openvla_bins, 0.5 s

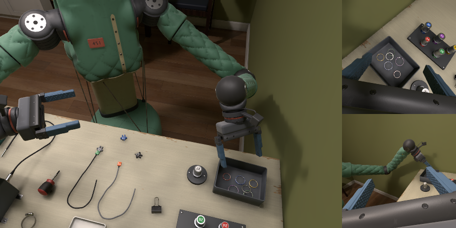R -256 -14 627, 93 -23 27, 35 68 -64, 110. L 214 132 737, 20 96 22, -95 24 -20, 110. Camera 810, 0 -63 -78

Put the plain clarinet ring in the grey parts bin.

done
